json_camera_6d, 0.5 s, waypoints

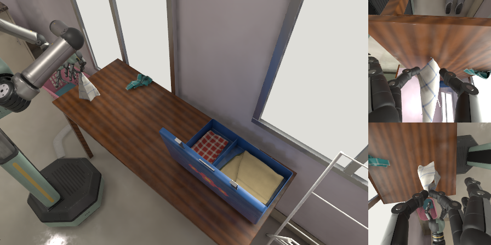R -631 -314 1664, 0 61 80, -71 56 -43, 0, tips 0 -11 145, 23 78 145, 0 6 147, -23 78 145. L -786 -298 1906, 50 80 33, 68 -59 43, 39, tips 0 30 145, 23 -101 130, 0 -28 147, -23 -102 129. Base. Camera 1452, 0 -60 -80
{"right": {"position": [-0.631, -0.314, 1.664], "rotation": [0.708, 0.560, -0.429, -0.706, 0.564, -0.429], "gripper": 0.000, "thumb": [0.000, -0.011, 0.145], "index": [0.023, 0.078, 0.145], "middle": [0.000, 0.006, 0.147], "ring": [-0.023, 0.078, 0.145]}, "left": {"position": [-0.786, -0.298, 1.906], "rotation": [-0.542, -0.009, 0.840, 0.679, -0.594, 0.431], "gripper": 0.039, "thumb": [0.000, 0.030, 0.145], "index": [0.023, -0.101, 0.130], "middle": [0.000, -0.028, 0.147], "ring": [-0.023, -0.102, 0.129]}, "base": [0.000, 0.000, 0.000]}

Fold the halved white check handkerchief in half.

{"right": {"position": [-0.630, -0.326, 1.651], "rotation": [0.662, 0.597, -0.453, -0.750, 0.528, -0.399], "gripper": 0.000, "thumb": [0.000, 0.003, 0.138], "index": [0.023, 0.078, 0.145], "middle": [0.000, -0.016, 0.136], "ring": [-0.023, 0.079, 0.145]}, "left": {"position": [-0.786, -0.298, 1.906], "rotation": [-0.541, -0.009, 0.841, 0.679, -0.594, 0.431], "gripper": 0.039, "thumb": [0.000, 0.030, 0.145], "index": [0.023, -0.103, 0.129], "middle": [0.000, -0.028, 0.146], "ring": [-0.023, -0.102, 0.129]}, "base": [0.000, 0.000, 0.000]}
